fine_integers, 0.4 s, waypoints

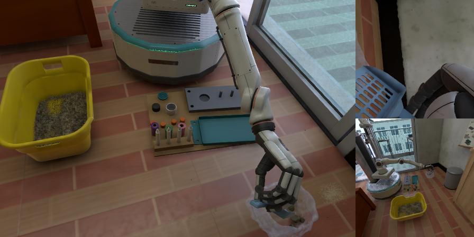R 947 375 228, 71 -28 -65, 55 79 27, 16, tips 22 45 177, 31 84 180, 6 82 179, -16 62 159, -31 63 143. Base. Camera 1213 119 895, -62 -2 -78, -9 100 4
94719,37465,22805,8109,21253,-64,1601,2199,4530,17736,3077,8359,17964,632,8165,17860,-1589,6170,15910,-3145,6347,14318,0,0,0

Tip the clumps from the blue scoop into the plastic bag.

94561,39924,23184,5551,21149,-79,203,2372,7014,16924,2922,7045,17596,636,6952,17272,-1574,6408,16157,-3182,6344,14311,-1,-4,-3
